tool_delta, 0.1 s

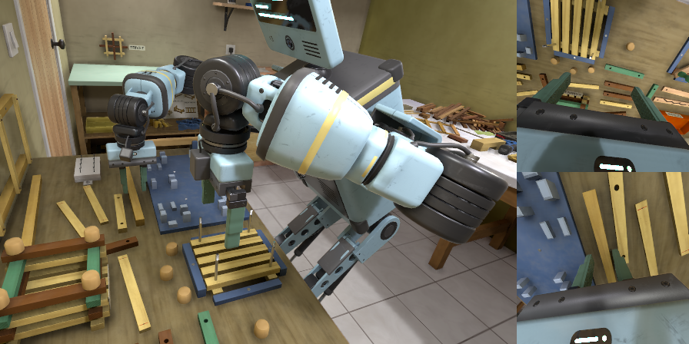R -280 448 725, 0 100 0, -90 0 -44, 34. L -30 296 415, 0 100 0, 41 0 -91, 110. Base. Camera 505, 5 45 89, 99 -11 0

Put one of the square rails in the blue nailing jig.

R497500502500500500500 B500500500
